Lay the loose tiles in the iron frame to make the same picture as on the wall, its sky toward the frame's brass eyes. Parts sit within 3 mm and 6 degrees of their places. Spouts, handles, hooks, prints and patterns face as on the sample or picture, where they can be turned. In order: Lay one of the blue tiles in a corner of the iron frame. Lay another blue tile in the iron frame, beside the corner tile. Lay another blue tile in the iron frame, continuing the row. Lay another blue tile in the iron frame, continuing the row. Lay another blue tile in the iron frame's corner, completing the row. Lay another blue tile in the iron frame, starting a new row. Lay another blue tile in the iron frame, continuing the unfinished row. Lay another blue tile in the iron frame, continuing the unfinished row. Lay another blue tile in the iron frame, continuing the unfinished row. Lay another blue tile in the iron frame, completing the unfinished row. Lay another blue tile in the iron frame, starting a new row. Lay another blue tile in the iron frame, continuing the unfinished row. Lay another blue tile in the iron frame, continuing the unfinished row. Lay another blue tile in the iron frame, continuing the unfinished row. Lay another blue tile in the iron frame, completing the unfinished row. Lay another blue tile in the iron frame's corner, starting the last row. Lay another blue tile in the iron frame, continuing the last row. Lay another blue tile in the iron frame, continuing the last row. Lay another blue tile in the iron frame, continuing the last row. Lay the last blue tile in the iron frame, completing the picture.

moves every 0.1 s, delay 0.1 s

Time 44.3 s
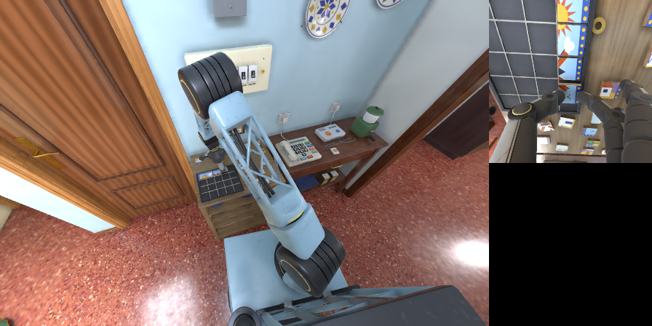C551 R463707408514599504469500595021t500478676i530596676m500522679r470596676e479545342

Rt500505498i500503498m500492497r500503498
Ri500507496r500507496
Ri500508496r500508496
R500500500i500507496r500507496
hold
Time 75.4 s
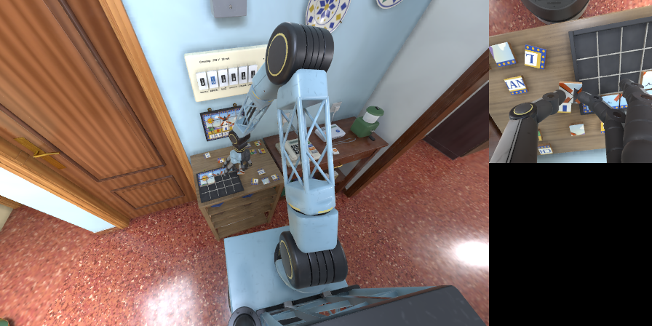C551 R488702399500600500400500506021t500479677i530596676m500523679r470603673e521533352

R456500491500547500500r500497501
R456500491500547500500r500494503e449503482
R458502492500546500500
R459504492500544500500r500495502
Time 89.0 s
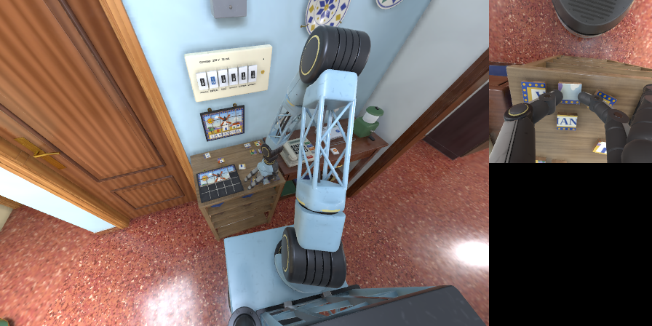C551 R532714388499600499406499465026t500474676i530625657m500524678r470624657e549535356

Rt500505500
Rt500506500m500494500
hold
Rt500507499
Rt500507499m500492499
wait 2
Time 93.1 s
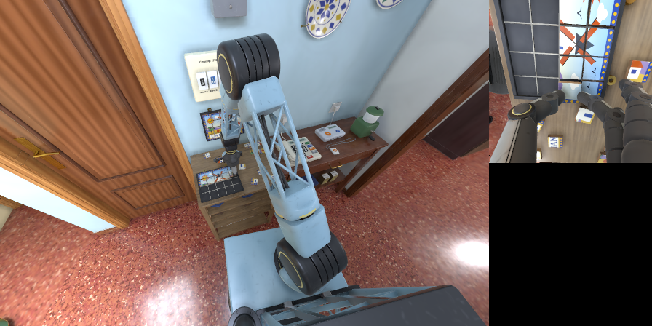C551 R480707401500600500469500595021t500478676i530595677m500523679r470596676e500538348

R500511500
R501508501t500509497r500499500
R501506500t500506498i500507496m500489496r500506497
Rt500500499i500520488m500496498r500517491
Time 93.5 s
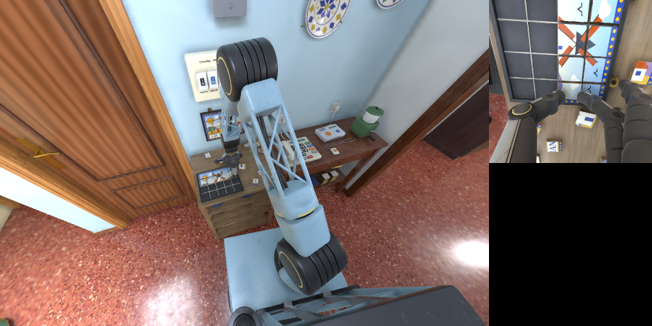C551 R480711401500600499469500595021t500478676i530595676m500522679r470595676e499540351

R500501500t500496499i500522487m500501499r500528482
R500500500t500496500i500520487m500502500
R500495500t500496500i500514489m500503500r500514489
R501490501500501500500
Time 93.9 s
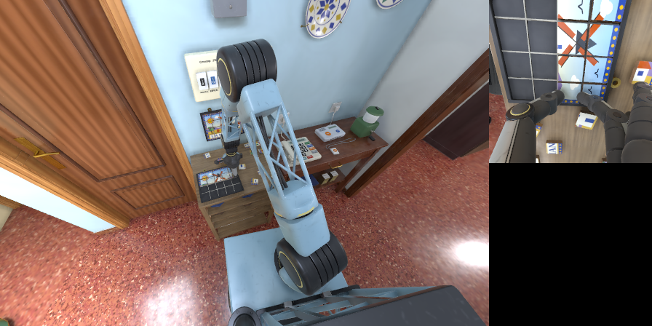C551 R480712401500600499469500595024t500475676i530619662m500523678r470621660e499540350

R504484504501505500500
R508482510500510500500
R514483520500519500500
R520487530500527500500i500503497
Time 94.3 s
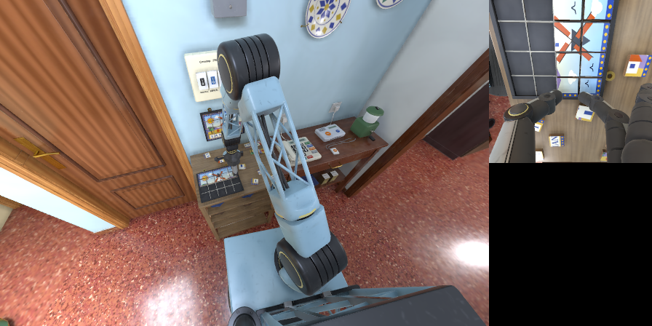C551 R482705404500600500478500597028t500473676i530622659m500525678r470624658e501536348

R526492538500535500500
R530494543500539500500e496512511
R532497545500542500500t500501500i500504496e494517514
R531499546500542500500i500504496
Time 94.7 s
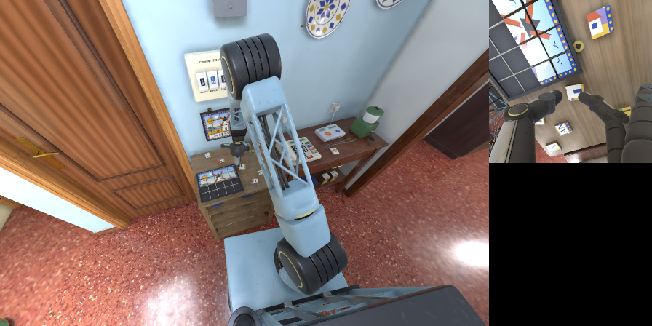C551 R493702419500600500527500596028t500473676i530622660m500525678r470624658e500540352

R531501545500542499500
R532501545500542499500i500504496
R531502544500541500500
R530504542501539500500
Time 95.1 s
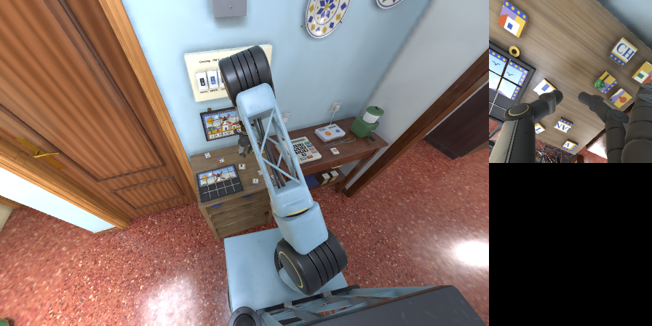C551 R506702437500600499576501565028t500474676i530622659m500525678r470624658e499550360

R525508535501532500500
R518511525501524499500
R511512515501515499500
R506511508501508500500
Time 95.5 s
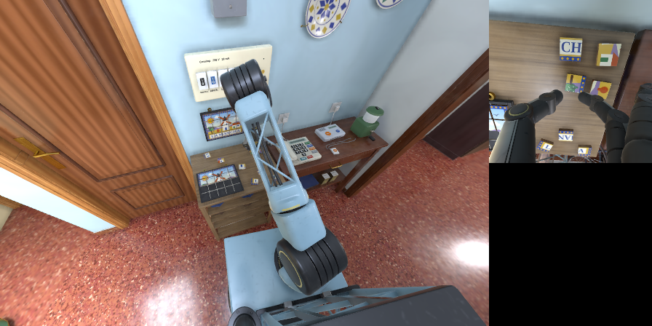C551 R515705450500600499596500528028t500474676i530622659m500525678r470624658e498559366

R503507504501503500500
R501504501
hold
R499500499500500500500
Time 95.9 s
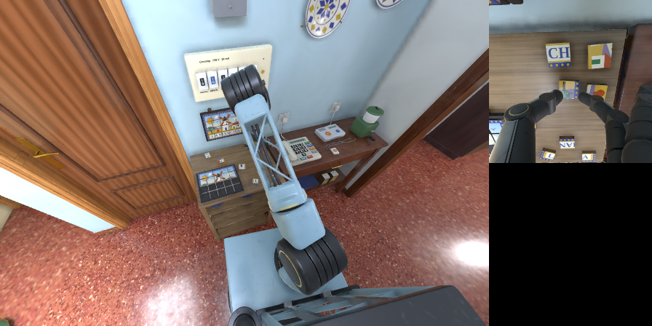C551 R516708451500600500597500524028t500474676i530622659m500525678r470624658e498561367

hold
hold
R501509498
R501517497
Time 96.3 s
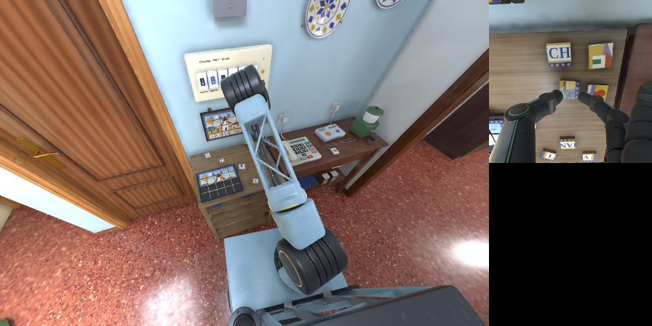C551 R516709451500600500597500523028t500474676i530622659m500525678r470624658e498562368

R501519497
R500512499t500502500i500503497m500499500
R500505499t500505500m500495500
hold
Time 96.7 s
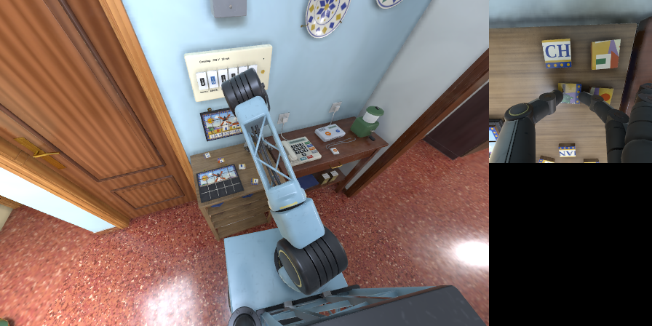C551 R516714450500600500597500523026t500475676i530621660m500525678r470624658e498564370

Rt500505500m500500499
Rt500505500m500500499
R501504500t500506500
Rt500501500m500499500
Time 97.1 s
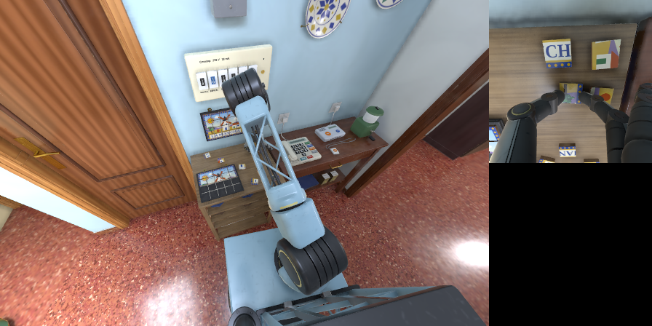C551 R516714451500600500597500523025t500478676i530621660m500526678r470624658e498564369

Rt500503499i500502498m500493499r500499500
R500504499t500505497i500498501m500488497r500496504
Rt500507497i500494505m500486496r500492507
Ri500493505r500491507
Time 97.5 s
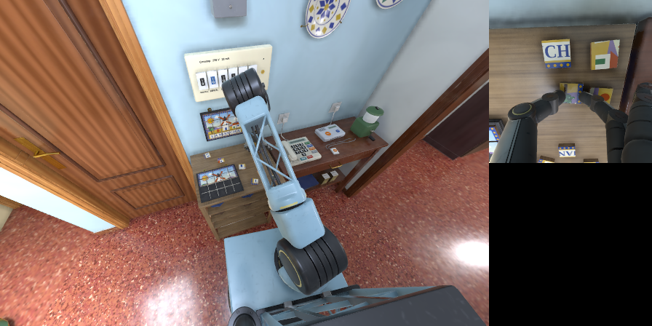C551 R516714451500600500597500523022t500479675i530616664m500524678r470619662e498564369

R500503499i500494504r500491507
Ri500496503r500493505
R500502499i500499501r500495504
R500500499
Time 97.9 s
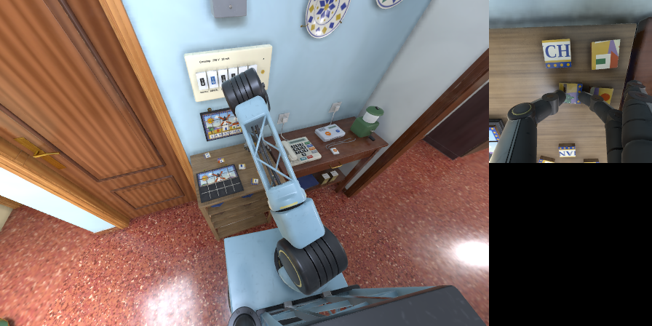C551 R516714450500600500597500523022t500479675i530608671m500524678r470610669e498564369

R500497499
R499492499
R496483496500495500500
R491477491500489500500
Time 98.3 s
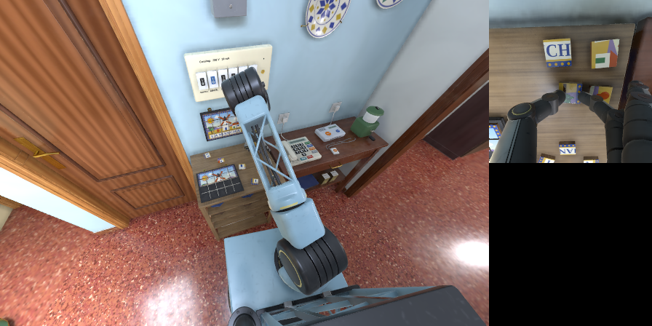C551 R516711449500600500597500525022t500479675i530608670m500524678r470606671e498562368

R482476483500479500500
R473480475500470500500
R466486467500460500500
R462491462500455500500
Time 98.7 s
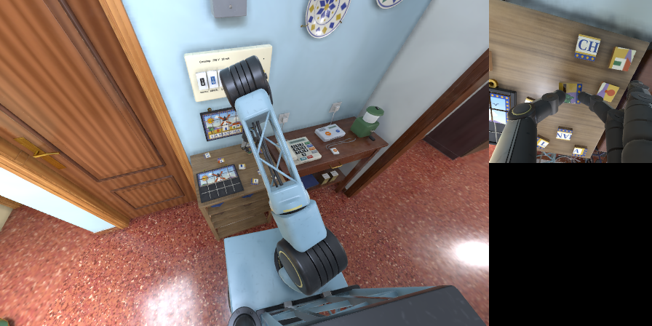C551 R504702439500600500574500567022t500479675i530609670m500524678r470606671e499551360

R460496460499452500500
R458498460499452500500
R458500460499452500500
R459500459500452500500
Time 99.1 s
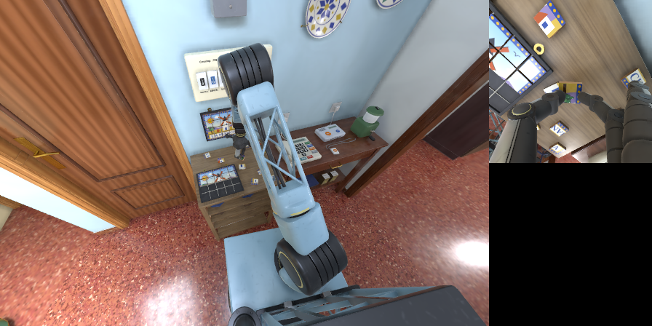C551 R489702424500600500525500597022t500479675i530609670m500524678r470606671e499542353

R459500460500452500500
R459499460499452501500
R459499460499452500500
R460500459499452500500
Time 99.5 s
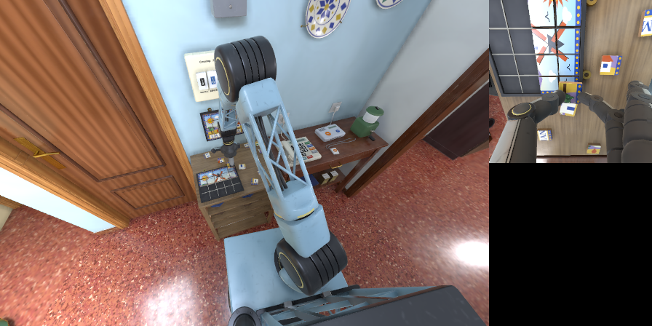C551 R473702408500600500458500591022t500479675i530609670m500524678r470606671e498538347

R459500458500453500500
R459500458499453501500e493494489
R460499459499452501500e492496490
R460500459500452500500e492498492
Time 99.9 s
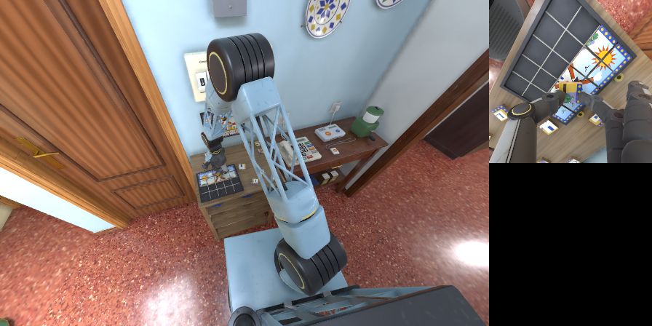C551 R456702392500600500411500545022t500479675i530609670m500524678r470606672e495535343

R461501460500453500500e492500494
R463504461500456500500
R469507468499464501500
R477509476499473501500
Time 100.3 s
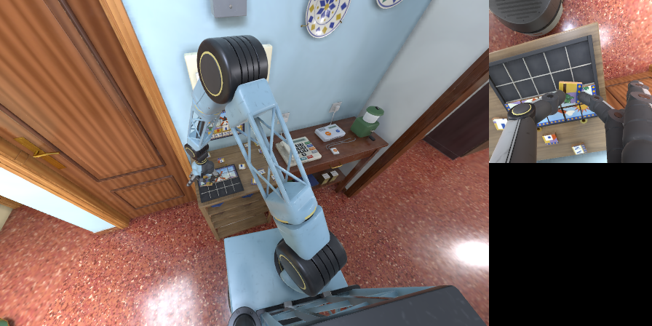C551 R441703377500600500401500485022t500479675i530609670m500524678r470606671e491536341

R486510486499483500500
R493510492500491500500
R497506497
R500502499500499501500
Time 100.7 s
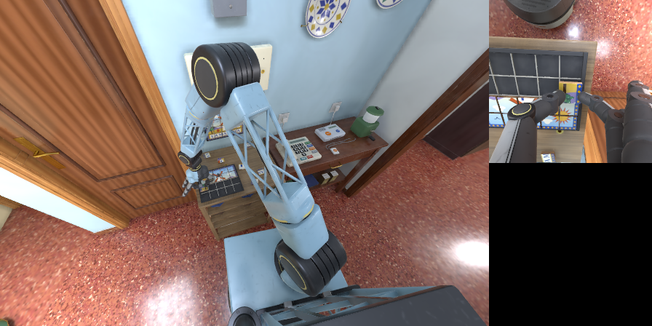C551 R437707372500600500405500469022t500479675i530609670m500524678r470606672e488538342

hold
R500501500
hold
hold
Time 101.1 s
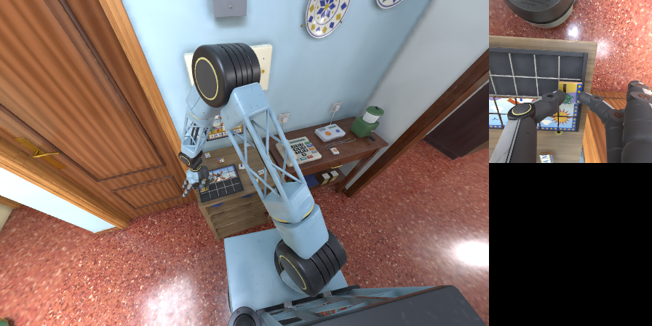C551 R437707372500600500405500469022t500479675i530609670m500524678r470606672e488539342

hold
R501504501
R501509502
R500511502
R499509501
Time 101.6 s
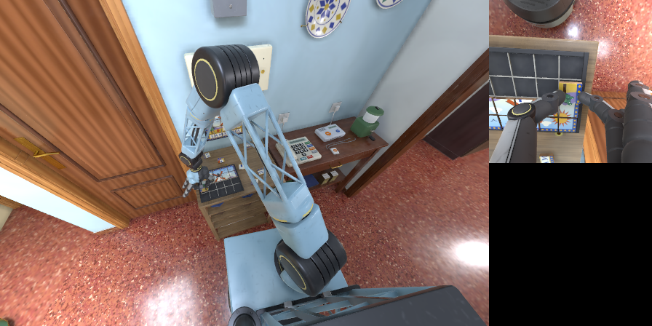C551 R437709373500600500405499469022t500479675i530609670m500524678r470606672e487541344

R500505500t500504499i500504497m500492498r500505496
R501503499t500499500i500510492m500497500r500514490
Rt500495500m500501500r500513490
R500500500t500495500i500510492m500501500
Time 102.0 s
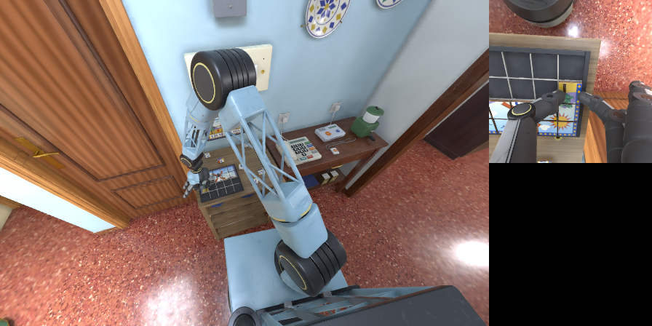C551 R437712373500600500405499469022t500478676i530613666m500523678r470610669e486542344

R500495500t500495500i500509492
R501490501t500498500i500507494r500506495
R505484504
R512481510
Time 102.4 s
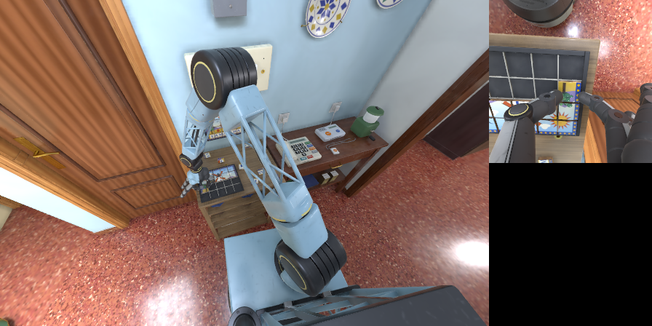C551 R438708374500600500405500469027t500473676i530624657m500524678r470616665e488539343

R522483519500501499500r500505496
R531486527r500505496
R540490536500501500500r500505496
R546494541500501500500r500505496
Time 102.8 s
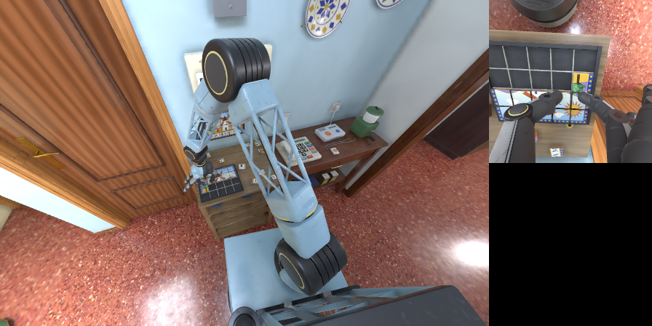C551 R447703381500600500405500469027t500473676i530625657m500524678r470620662e499536346

R549497543500502500500r500504496
R548499542
R549500541500501500500r500504496
R549500542500501500500r500503497
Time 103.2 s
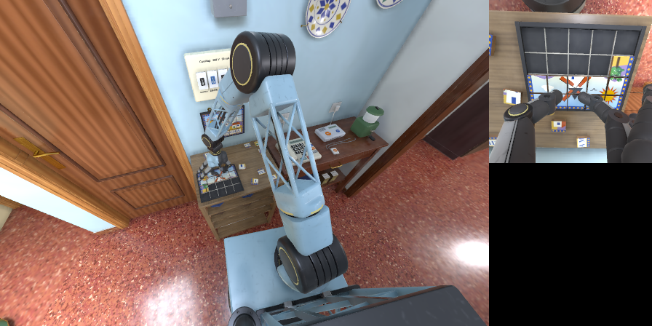C551 R466701398500600500404500471027t500473676i530625657m500524678r470621661e513537353

R549500543500502500500
R548500543
R549500542r500503497
R548500542501501500500
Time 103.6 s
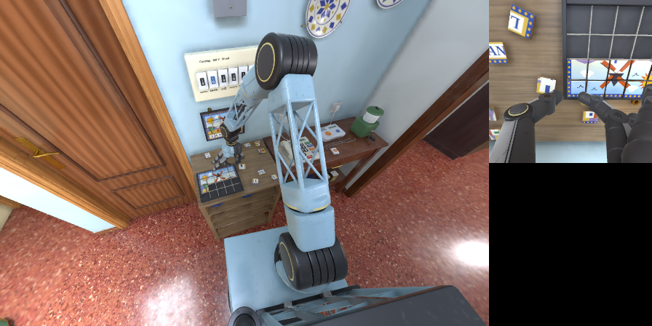C551 R486702415500600499404500473027t500473676i530625657m500524678r470620661e528540360

R549500542501502500500r500503497
R548500543r500503497
R549500542500502499500r500503497
R548500542r500507494
